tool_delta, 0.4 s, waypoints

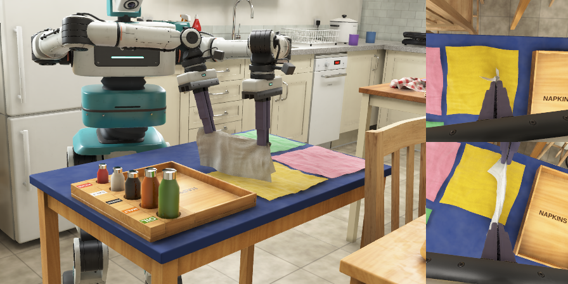R 3 351 1442, 26 94 -20, -60 0 -80, 2. L 145 353 1336, 6 100 -5, -60 0 -80, 2. Base. Camera 480, 1 26 97, 100 -3 0

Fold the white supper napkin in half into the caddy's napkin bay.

R498515499497506507499 L498528499500509508498 B500500500
